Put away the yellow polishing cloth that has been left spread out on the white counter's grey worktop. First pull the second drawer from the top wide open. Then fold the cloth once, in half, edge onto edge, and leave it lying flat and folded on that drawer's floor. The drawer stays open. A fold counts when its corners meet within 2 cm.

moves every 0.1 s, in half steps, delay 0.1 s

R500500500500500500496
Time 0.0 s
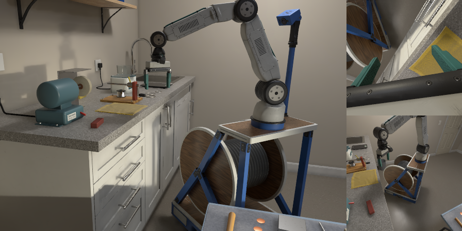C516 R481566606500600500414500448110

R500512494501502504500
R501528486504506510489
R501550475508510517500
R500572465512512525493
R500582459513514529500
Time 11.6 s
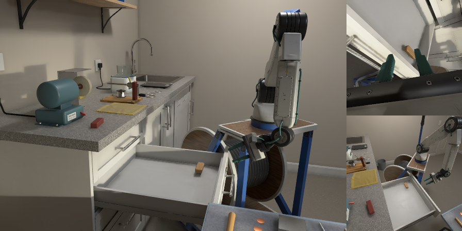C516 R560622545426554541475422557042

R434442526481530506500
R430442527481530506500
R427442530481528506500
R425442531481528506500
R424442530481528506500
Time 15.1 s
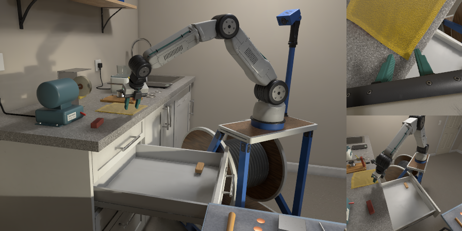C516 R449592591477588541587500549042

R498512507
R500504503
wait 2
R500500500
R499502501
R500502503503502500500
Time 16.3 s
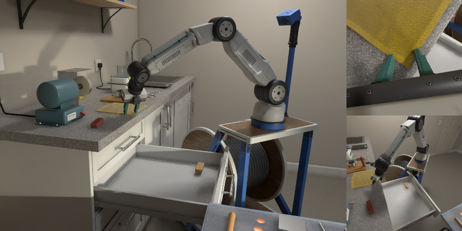C516 R449594592477588542587500549039

R501502501500500500490
R500504500
R500504500500500500490
R499502501500500500490
R499502501500500500490
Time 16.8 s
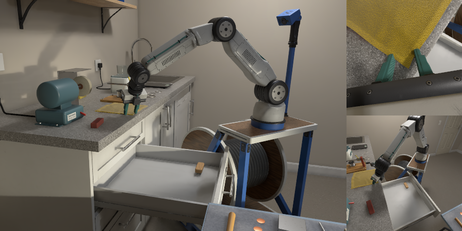C516 R449595592477588542587500549041

R500504500500500500490
R501504501499500499490
R500504503499500499490
R500504503500500500490
R500504500500500500490
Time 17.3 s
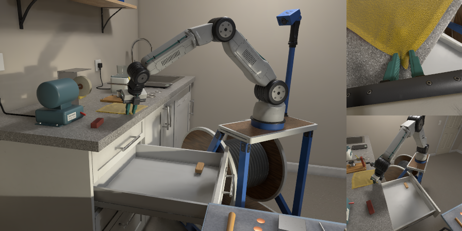C516 R448595593477588542587499549021

R500504500500500500490
R500504500500500500490
R500504500499500501493
hold
R501504501500500500494
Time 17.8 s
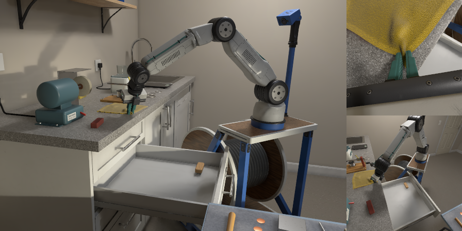C516 R448595592477588541587500549005

hold
hold
R498490507493500495500
R494478517483500491490
R485466533475500488500
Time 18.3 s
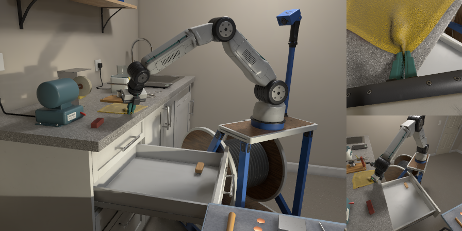C516 R448593594480591536587500549004

R474460548472500485500
R471462560471500483500
R469470564471500483500
R474480560469500485500
R478488556468500483500
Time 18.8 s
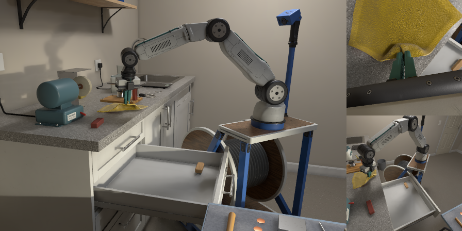C516 R441584608493599513587500549004

R484492553468500483500
R488496552468502483500
R495498542476510486500
R501498534486520491500
R508496523494530497500
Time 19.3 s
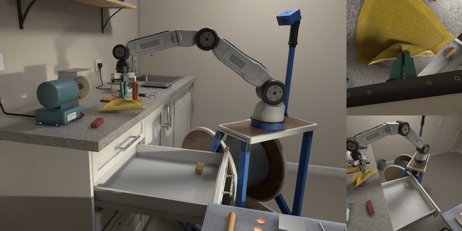C516 R438582622508599485591500542004

R511500520497536500500
R513498518500536500500
R516498518501536501500
R517500512501538501500
R518498511500538500500
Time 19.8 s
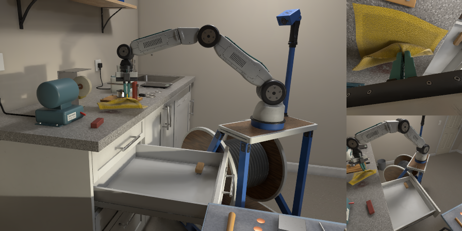C516 R441582627502598482599500513004

R525502509500536500500
R532504511500536500500
R535506508500532500500
R535508506501526499500
R532508506501518499500
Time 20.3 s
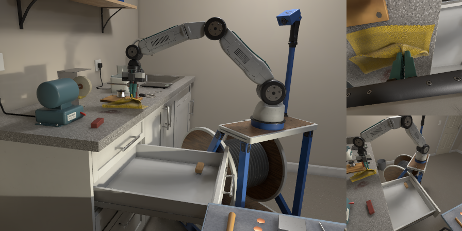C516 R450584629496598483597500478004

R527508505499510499500
R517504504
R507502502500502500500
R500500500
hold
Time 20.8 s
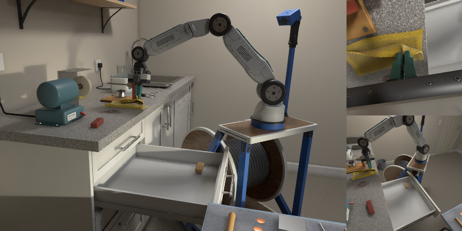C516 R454585630496598483596500473004

hold
hold
R498500491500508500500
R495502480500516500500
R493506466500524500500
R492506459500528500500
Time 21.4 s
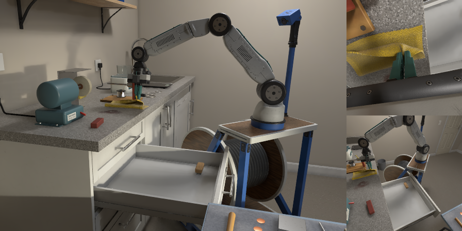C516 R453585627494598483594500466004

R493504466501522501500
R495504480500516500500
R503508497500516500500
R508516509500520500500
R511518515500524500500
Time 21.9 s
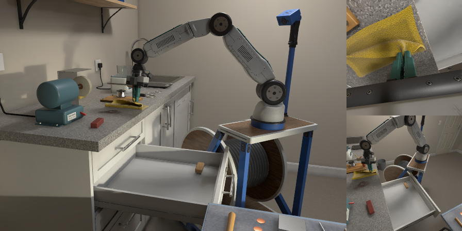C516 R452587621491598485585500448004

R512522516500524500500
R509516513500518500500
R505510509500512500518
R504504504
R501500501500502500536
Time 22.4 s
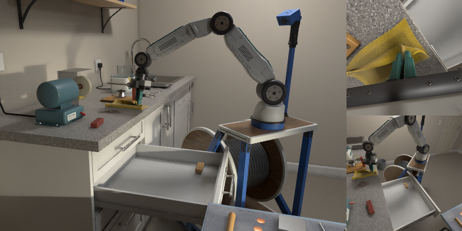C516 R454591625489598487576500435004

R500498500
R501498501
R501496501
R500494500
R501482501
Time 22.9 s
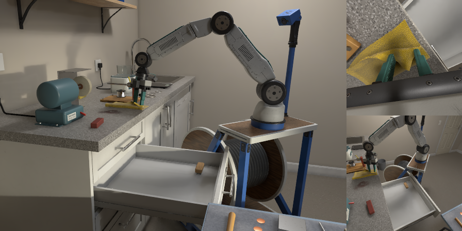C516 R455591625489598487575500434040

R504468504500498500500
R507458505501494499500
R508458500506488497500
R507468496509478495500
R506478495510472493503
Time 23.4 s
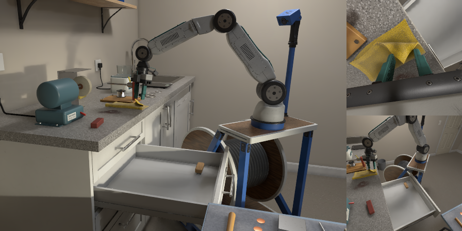C516 R456582625491599489580501440040

R506486495510470493500
R506486495512468495500
R506488495509472495500
R506490495509476495500
R503494497507482496500
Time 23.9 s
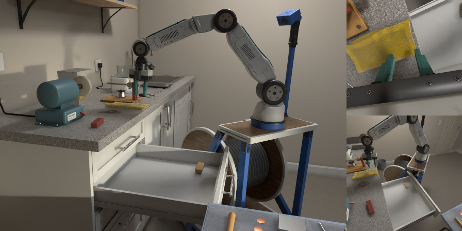C516 R458578624498600497594501465043

R502496496503488497500
R500496500501494499500
R500498500
hold
hold
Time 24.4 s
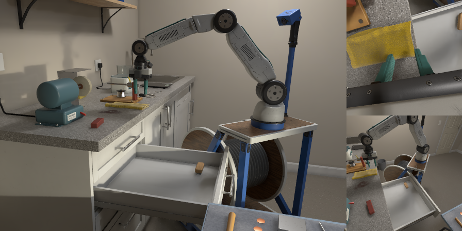C516 R458577623500600500596500472043

R500522503
R500544506500498500500
R500564506
R500570506
R500556503
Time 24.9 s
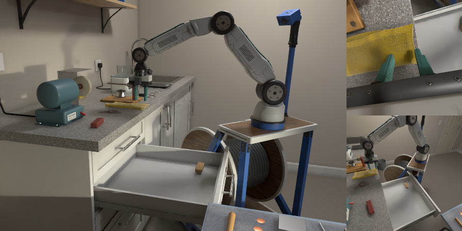C516 R458591624500600500596500473043

R501532501
R500512500
R500504500
hold
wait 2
R500504500
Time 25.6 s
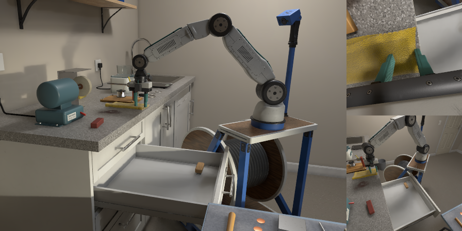C516 R458594624500600500596500473043

hold
hold
R500502500
R500504500
R500504500500500500490
R500504500500500500490
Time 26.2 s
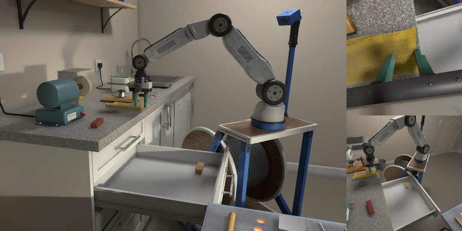C516 R458594624500600500596500473043

R500504500500500500490
R500506500
hold
R501504499500500500490
R500504500500500500490
R500506500500500500490
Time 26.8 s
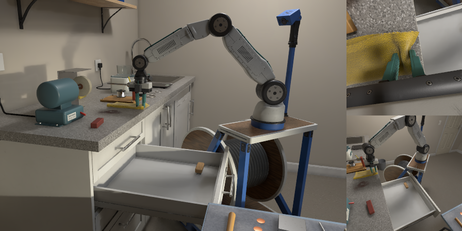C516 R458595624499600500596501473014

R501506501500500500490
R501506501501500499493
R501506501501500499493
R500506500500500500495
R500506500499500499495
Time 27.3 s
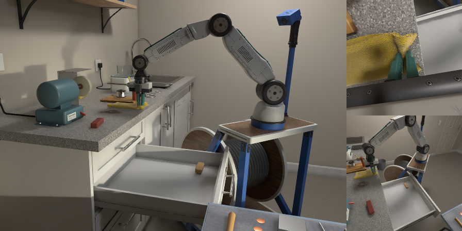C516 R458595624499600501596501473008

hold
R500506500500500500500
hold
hold
R494482503
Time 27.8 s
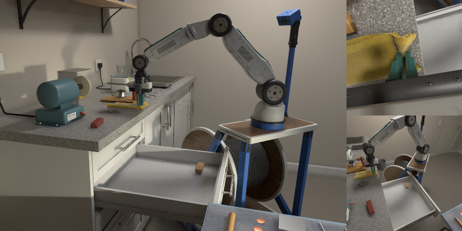C516 R458595624500600500596500473008

R487460504
R479436506
R471416510
R467406511
R466406510
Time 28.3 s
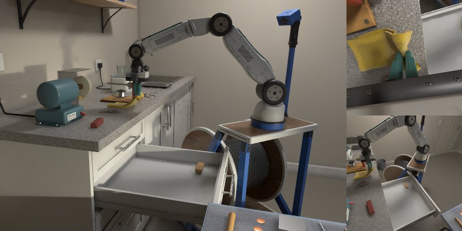C516 R450573627500600500596500473007

R470406509
R477406508
R487414504
R497426500
R503442497
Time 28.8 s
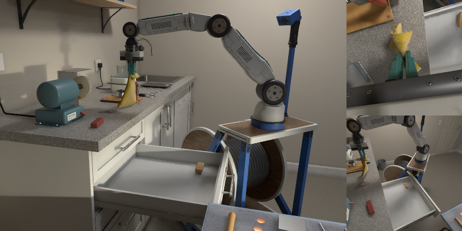C516 R446551628500600500596500473007

R504460499
R503482500
R500494500
hold
hold
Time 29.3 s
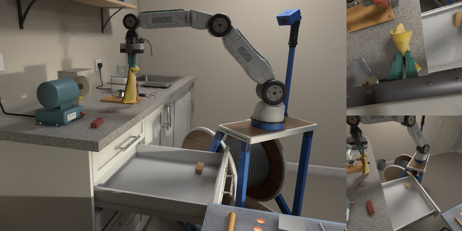C516 R447546627500600500596500473007

hold
hold
hold
hold
hold
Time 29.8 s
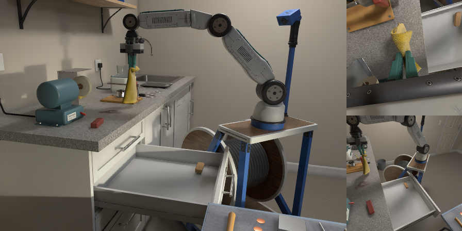C516 R447546627500600500596500473007

hold
hold
hold
R516500485
R534500466
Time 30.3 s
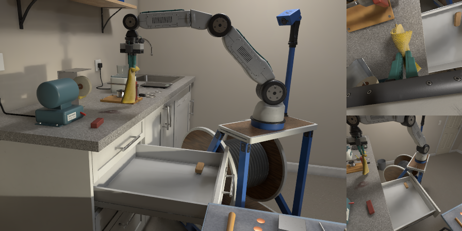C516 R448546626500600500596500473007

R552496447
R562496435
R568494426499498499500
R570498425
R568504426
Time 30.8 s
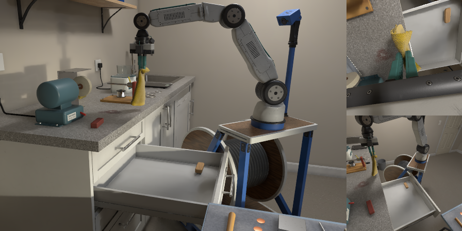C516 R467546606500600500597500474007

R565514426500498500500
R557534429
R547552433
R532568440
R519580447
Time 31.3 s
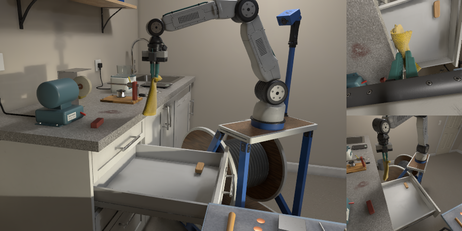C516 R480557589500600500597500474007

R509590456
R503592465
R500594467
R497594467500498500500
R499594466
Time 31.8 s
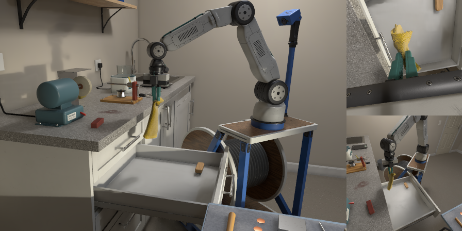C516 R481583579500600500597500475007

R500594467
R500594467
R499594466
R503594468
R507592469
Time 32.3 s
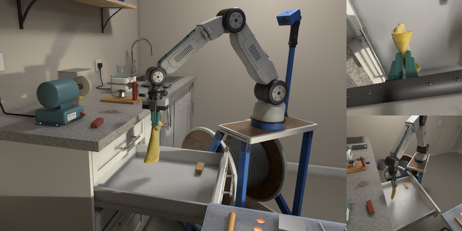C516 R481610569500600501597500475007

R518588472499498501500
R528584477
R536578480
R543576485
R547570486
